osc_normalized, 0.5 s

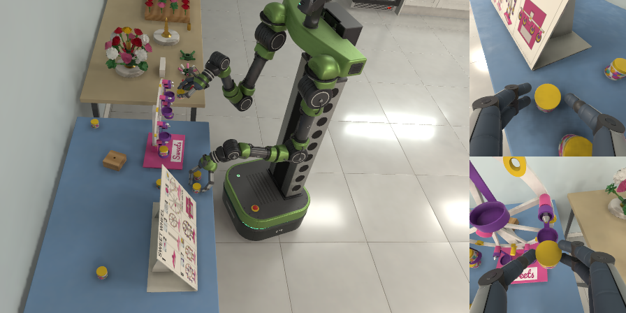R 552 -148 282, 70 -28 -66, -35 -94 3, 31, tips 0 -24 145, 12 24 146, -12 24 146. L 585 231 31, 58 46 -67, 62 -78 0, 51, tips 0 35 145, 12 -33 146, -12 -34 147. Base. Camera 1037 1303 1495, -34 -59 -73, -92 38 13

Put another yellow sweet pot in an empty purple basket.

[0.000, 0.000, 0.000, 0.000, 0.000, 0.000, 0.74, 0.000, 0.000, 0.000, 0.000, 0.000, 0.000, 0.000, 0.000, 0.000, 0.000, 0.000, 0.000, 0.000, 0.000, 0.000, 0.49, 0.000, -0.067, -0.008, 0.000, 0.057, -0.005, 0.000, 0.062, -0.005, 0.000, 0.000, 0.000]
